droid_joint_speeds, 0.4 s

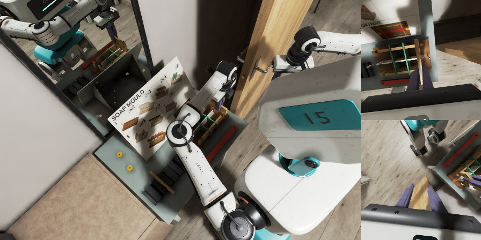R joints 135 71 -103 127 -60 105 -78, 305 -295 1085, 0 0 -100, 70 71 0, 48. L joints 95 -5 -87 72 -86 95 88, 440 -93 970, -1 0 -100, 19 -98 -1, 9. Torso joints 353. Base. Camera 114 339 1856, 39 -25 -89, -62 -78 -5

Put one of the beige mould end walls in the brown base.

[0.00, 0.01, 0.00, 0.00, 0.00, 0.00, 0.00, 0.63, -0.03, -0.01, -0.02, 0.00, -0.02, -0.03, 0.00, 1.00, 0.000, 0.000, 0.000, 0.000]
